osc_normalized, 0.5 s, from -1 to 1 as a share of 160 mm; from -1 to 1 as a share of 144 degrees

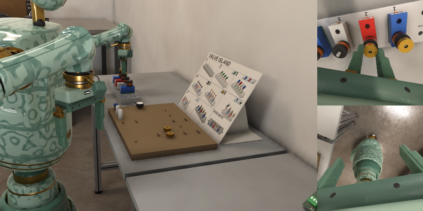R 311 -340 182, 0 0 -100, -50 -86 0, 110. L 256 656 90, 0 0 -100, 2 100 0, 25. Base. Camera 531 -1057 520, -5 94 -34, 100 6 3

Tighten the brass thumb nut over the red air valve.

[0.000, 0.000, 0.000, 0.000, 0.000, 0.000, -1.00, 0.000, 0.000, 0.000, -0.001, 0.002, 0.026, 0.34, 0.000, 0.000, 0.000]
